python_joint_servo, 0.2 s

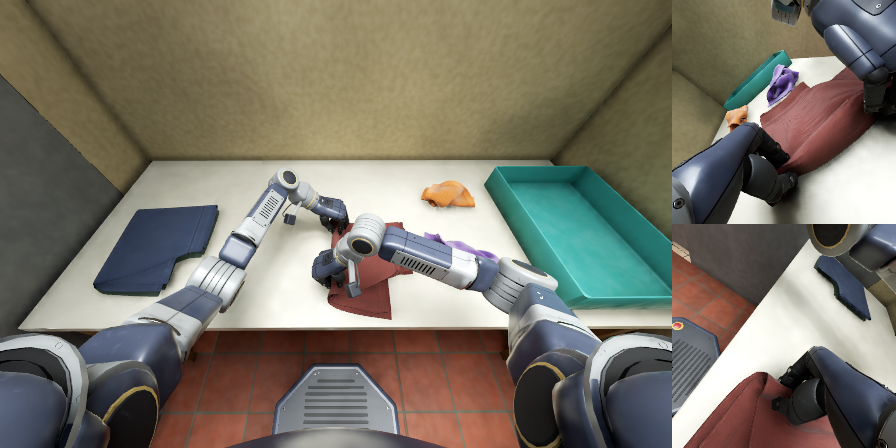R joints 29 53 -90 100 60 -71 -16, 367 9 21, -2 -20 -98, 10 97 -20, 5, tips 14 30 125, 21 50 126, 3 50 127, -13 49 123, -28 49 109. L joints 6 50 -34 46 74 -81 -82, 551 -10 23, -2 -22 -98, 11 97 -22, 4, tips 17 -31 124, 21 -50 125, 3 -49 126, -13 -48 122, -28 -49 109. Torso joints 566. Base. Head 0 52. Camera 108 0 620, 62 0 -79, 0 -100 0
right.servo_j([0.512, 0.925, -1.574, 1.741, 1.052, -1.245, -0.286])
right.gripper.move(0.005)
right.move_thumb(0.014, 0.030, 0.125)
right.move_index(0.021, 0.050, 0.126)
right.move_middle(0.003, 0.050, 0.127)
right.move_ring(-0.013, 0.049, 0.123)
right.move_little(-0.028, 0.049, 0.109)
left.servo_j([0.097, 0.874, -0.585, 0.798, 1.288, -1.421, -1.436])
left.gripper.move(0.004)
left.move_thumb(0.017, -0.031, 0.124)
left.move_index(0.021, -0.050, 0.125)
left.move_middle(0.003, -0.049, 0.126)
left.move_ring(-0.013, -0.048, 0.122)
left.move_little(-0.028, -0.049, 0.109)
torso.move(0.566)
base.move(0.000, 0.000, 0.000)
head.move(-0.001, 0.902)

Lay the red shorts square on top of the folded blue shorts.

right.servo_j([0.515, 0.927, -1.571, 1.746, 1.055, -1.249, -0.283])
right.gripper.move(0.000)
right.move_thumb(0.020, 0.074, 0.104)
right.move_index(0.018, 0.027, 0.115)
right.move_middle(0.005, 0.035, 0.119)
right.move_ring(-0.013, 0.047, 0.122)
left.servo_j([0.097, 0.873, -0.585, 0.798, 1.287, -1.421, -1.435])
left.gripper.move(0.000)
left.move_thumb(0.020, -0.072, 0.104)
left.move_index(0.018, -0.027, 0.114)
left.move_middle(0.005, -0.035, 0.119)
left.move_ring(-0.012, -0.047, 0.122)
left.move_little(-0.027, -0.049, 0.109)
